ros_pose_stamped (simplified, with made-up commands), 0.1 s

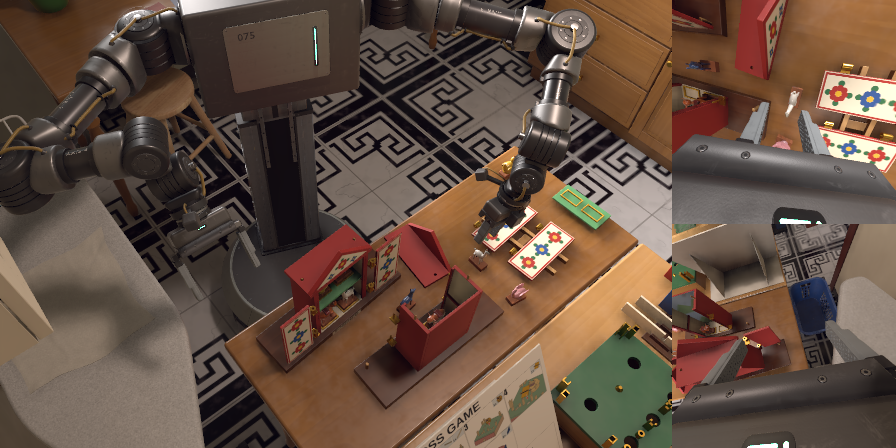R 541 -205 341, 67 24 -71, 34 -94 0, 110. L 462 395 125, 3 -27 -96, -34 90 -27, 42. Base. Camera 1151 -151 1314, -56 15 -82, 27 96 -1
right_pose: {position: {x: 0.5415, y: -0.2047, z: 0.3414}, orientation: {x: -0.910, y: -0.160, z: -0.378, w: 0.066}}
right_gripper: {position: 0.1100}
left_pose: {position: {x: 0.4618, y: 0.3952, z: 0.1250}, orientation: {x: 0.174, y: -0.975, z: 0.139, w: 0.010}}
left_gripper: {position: 0.0422}
base: {forward: 0.0000, left: 0.0000, turn_left: 0.000}

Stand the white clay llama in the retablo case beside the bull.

right_pose: {position: {x: 0.5420, y: -0.2052, z: 0.3408}, orientation: {x: -0.910, y: -0.160, z: -0.377, w: 0.067}}
left_pose: {position: {x: 0.4597, y: 0.4082, z: 0.1017}, orientation: {x: 0.172, y: -0.975, z: 0.138, w: 0.009}}
